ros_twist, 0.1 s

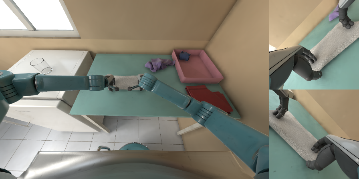R 525 -41 840, 9 0 -100, 100 4 9, 40, tips 15 19 124, 21 74 125, 4 74 125. L 520 152 839, 8 -1 -100, -100 2 -8, 40, tips 15 -20 124, 21 -74 125, 4 -75 125. Base. Head 0 55. Camera 147 0 1334, 57 0 -82, 0 -100 0

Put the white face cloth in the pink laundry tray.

right_twist: {linear: {x: 0.000, y: 0.000, z: -0.009}, angular: {x: 0.00, y: 0.00, z: 0.00}}
right_gripper: {position: 0.040}
right_thumb: {thumb_x: 0.000, thumb_y: 0.000, thumb_z: 0.000}
right_index: {index_x: 0.000, index_y: 0.000, index_z: 0.000}
right_middle: {middle_x: 0.000, middle_y: 0.000, middle_z: 0.000}
left_twist: {linear: {x: -0.001, y: -0.001, z: -0.009}, angular: {x: 0.00, y: 0.00, z: 0.00}}
left_gripper: {position: 0.040}
left_thumb: {thumb_x: 0.000, thumb_y: 0.000, thumb_z: 0.000}
left_index: {index_x: 0.000, index_y: 0.000, index_z: 0.000}
left_middle: {middle_x: 0.000, middle_y: 0.011, middle_z: 0.010}
cmd_vel: {linear: {x: 0.000, y: 0.000}, angular: {z: 0.00}}
head: {pan: 0.00, tilt: 0.00}
